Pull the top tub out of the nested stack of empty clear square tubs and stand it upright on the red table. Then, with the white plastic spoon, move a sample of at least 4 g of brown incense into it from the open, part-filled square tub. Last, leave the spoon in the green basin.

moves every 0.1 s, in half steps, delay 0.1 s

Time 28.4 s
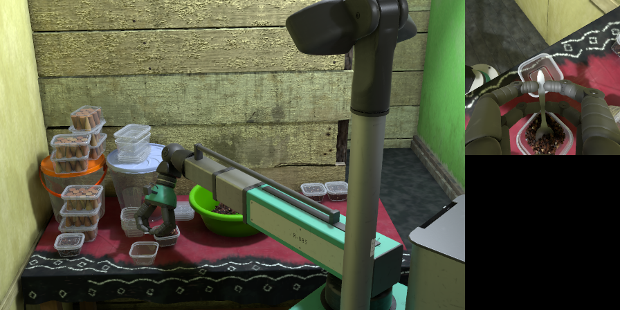C523 R436732630474584453414502551006t518488630i518509630m482510630r482490629e468680640

hold
Rr500504499
hold
hold
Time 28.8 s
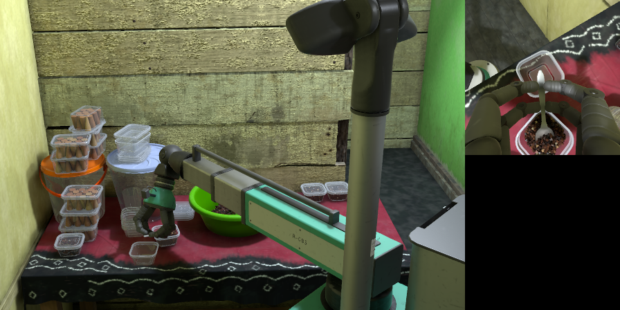C523 R436732630474585454414502551006t518488630i518509630m482510630r482490630e468680639

R500496500
R500482500e500482500
R500466500e502466500
R500458500e502458500
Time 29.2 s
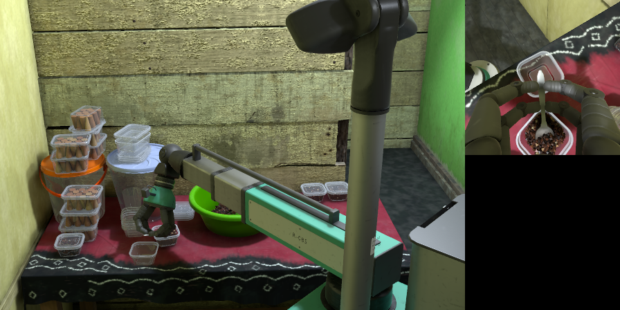C523 R436730630474585453414502551006t518488630i518509630m482510630r482490630e468676640

R500462500e500462500
R500476500e500476498
hold
hold
